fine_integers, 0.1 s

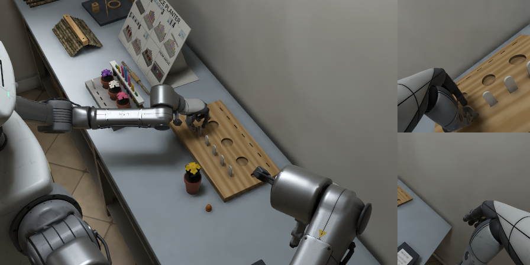R 496 -459 515, 0 0 -100, 100 0 0, 104, tips 9 -10 133, 25 112 135, 7 113 135, -11 113 131. L 740 209 68, 13 -2 -99, -98 14 -13, 6, tips 16 -35 134, 17 -67 135, 7 -47 80, -11 -44 71. Base. Camera -15 -723 1327, 43 53 -73, 79 -61 2
49579,-45927,51483,-22201,-22190,-2,10370,876,-995,13308,2490,11223,13492,653,11267,13535,-1139,11307,13135,73960,20914,6835,-19979,23058,-1513,585,1598,-3479,13392,1661,-6671,13505,720,-4697,7958,-1111,-4390,7079,0,0,0

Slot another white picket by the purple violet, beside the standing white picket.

49597,-45942,51473,-22213,-22193,-1,10370,877,-993,13308,2491,11221,13493,654,11266,13535,-1140,11305,13136,73972,20900,6850,-19979,23056,-1515,126,1598,-3879,13392,1661,-6371,13505,709,-4702,7925,-1112,-4386,7026,11,0,-2
